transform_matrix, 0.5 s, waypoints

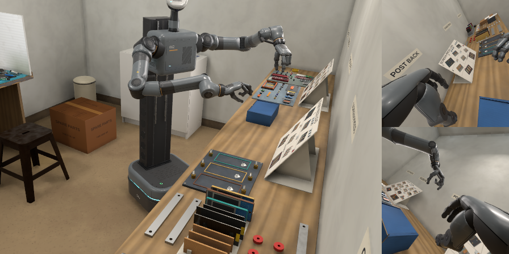R 613 63 1010, 34 69 -64, 28 58 77, 40, tips 17 19 123, 26 75 125, 6 75 125, -13 40 67. L 616 329 1128, 16 -6 -99, -93 34 -17, 37, tips 17 -9 124, 27 -83 125, 6 -44 75, -13 -40 66. Base. Camera 1654 -1197 1574, -68 59 -43, 63 77 7
right matrix: -0.897 0.279 0.342 0.613 0.441 0.580 0.685 0.063 -0.007 0.765 -0.643 1.010; gripper: 0.040; thumb: 0.017 0.019 0.123; index: 0.026 0.075 0.125; middle: 0.006 0.075 0.125; ring: -0.013 0.040 0.067
left matrix: -0.342 -0.926 0.160 0.616 -0.940 0.337 -0.057 0.329 -0.001 -0.170 -0.985 1.128; gripper: 0.037; thumb: 0.017 -0.009 0.124; index: 0.027 -0.083 0.125; middle: 0.006 -0.044 0.075; ring: -0.013 -0.040 0.066
base: 0.000 0.000 0.000

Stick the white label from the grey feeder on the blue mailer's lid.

right matrix: -0.897 0.278 0.342 0.613 0.441 0.580 0.685 0.063 -0.008 0.766 -0.643 1.010; thumb: 0.017 0.018 0.123; ring: -0.013 0.040 0.066
left matrix: -0.342 -0.926 0.161 0.616 -0.940 0.337 -0.057 0.329 -0.001 -0.171 -0.985 1.128; thumb: 0.017 -0.010 0.124
base: -0.001 0.000 -0.315
